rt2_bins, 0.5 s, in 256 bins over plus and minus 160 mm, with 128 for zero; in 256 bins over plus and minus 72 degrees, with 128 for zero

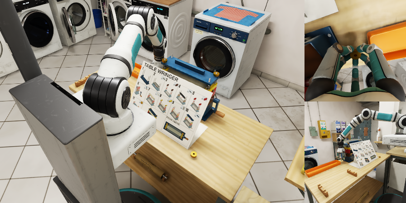R 659 294 54, 0 0 -100, 94 35 0, 22, tips 0 -19 146, 18 -5 147, 11 17 146, -11 15 146, -17 -6 146. Base. Camera -221 -429 879, 56 50 -67, 66 -75 -1

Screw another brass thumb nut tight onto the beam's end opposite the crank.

0 162 151 216 128 128 193 242 128 128 128 128 128 128 128 128 128 128 128 128 128 128 128 128 128 128
